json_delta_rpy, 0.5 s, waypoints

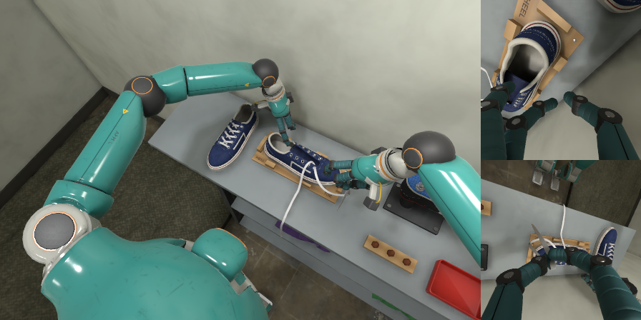R 442 -148 1034, -6 38 -92, -29 88 38, 14, tips 0 -17 146, 12 -8 134, -12 37 146. L 605 76 900, 13 -28 -95, 84 53 -4, 37, tips 0 12 145, 12 -72 147, -12 -12 146. Base. Camera 144 -131 1693, 31 31 -90, 54 -84 -10

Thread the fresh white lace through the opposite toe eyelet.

{"right": {"position": {"x": 45.6, "y": 19.9, "z": 12.8}, "rotation": {"roll": -4.1, "pitch": 5.6, "yaw": -14.5}, "thumb": {"thumb_x": 0.0, "thumb_y": 1.0, "thumb_z": -0.2}, "index": {"index_x": 0.0, "index_y": -0.7, "index_z": -0.4}, "middle": {"middle_x": 0.0, "middle_y": 0.6, "middle_z": 0.0}}, "left": {"position": {"x": 0.0, "y": 0.2, "z": 1.2}, "rotation": {"roll": 0.1, "pitch": -0.1, "yaw": -0.8}, "thumb": {"thumb_x": 0.0, "thumb_y": 0.3, "thumb_z": 0.5}, "index": {"index_x": 0.0, "index_y": 0.1, "index_z": -0.1}, "middle": {"middle_x": 0.0, "middle_y": -0.2, "middle_z": 0.0}}, "base": {"forward": -0.4, "left": -0.4, "turn_left": 0.0}}
